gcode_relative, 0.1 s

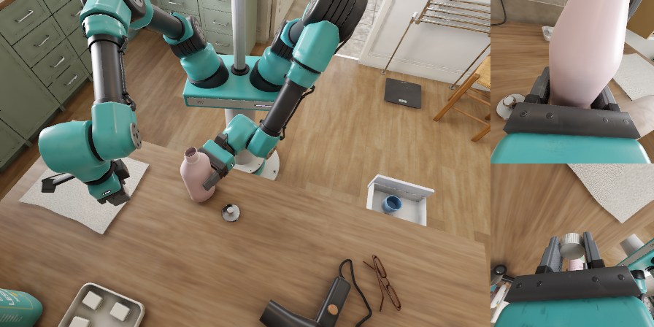R 739 -219 341, -1 0 -100, -84 -54 1, 36. L 652 -51 274, 81 -58 -11, -58 -81 1, 62. Camera 982 107 913, -52 -4 -86, -8 100 0

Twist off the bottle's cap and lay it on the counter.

T1 G91 G1 X0.9 Y-2.5 Z-21.2 A0.0 B0.0 C0.0 S0.4
T2 G91 G1 X0.0 Y0.0 Z0.0 A0.0 B0.0 C0.0 S52.4
